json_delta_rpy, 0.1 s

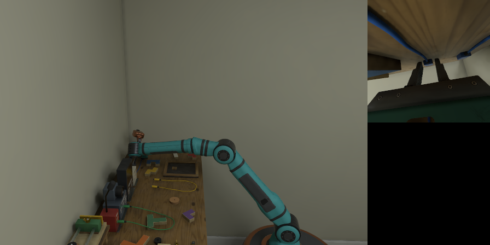R 956 -399 895, -9 -79 -61, 99 -11 0, 31. Camera 694 1312 1731, -1 -95 -32, -100 1 2

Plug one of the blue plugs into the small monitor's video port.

{"arm": {"position": {"x": -0.3, "y": 0.6, "z": 0.1}, "grip": 0.00}}
